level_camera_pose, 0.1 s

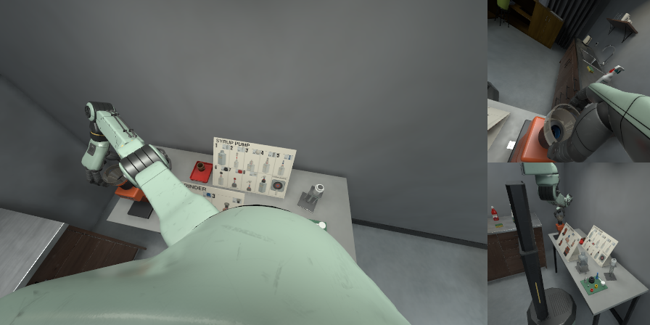R -547 660 370, -1 100 0, -50 0 -87, 83, tips 28 6 149, 29 109 150, 6 107 150, -14 52 67. Base. Head 12 57. Camera 961, 0 84 54, 100 0 0
R363665342499600500450500413083t500500500i500500500m500500500r500500500 B500500500 E500500

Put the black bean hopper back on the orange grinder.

R364666342499600500452499412068t487532497i501483500m502485498
